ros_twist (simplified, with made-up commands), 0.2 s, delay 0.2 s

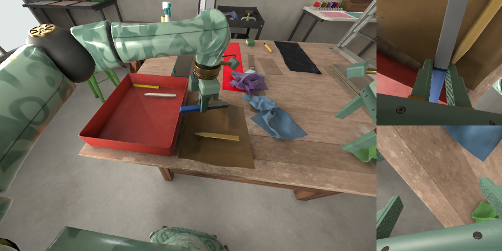R 467 -371 158, -1 -1 -100, 94 -34 -1, 110. L 543 6 120, 1 0 -100, -95 -30 -1, 19. Base. Head 8 52. Camera 213 10 428, 61 9 -79, 14 -99 0

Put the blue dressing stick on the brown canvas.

right_twist: {linear: {x: 0.000, y: 0.000, z: 0.000}, angular: {x: 0.00, y: 0.00, z: 0.00}}
right_gripper: {position: 0.110}
left_twist: {linear: {x: -0.013, y: -0.104, z: -0.104}, angular: {x: -0.02, y: 0.01, z: -0.55}}
left_gripper: {position: 0.013}
cmd_vel: {linear: {x: 0.000, y: 0.000}, angular: {z: 0.00}}
head: {pan: 0.00, tilt: 0.00}
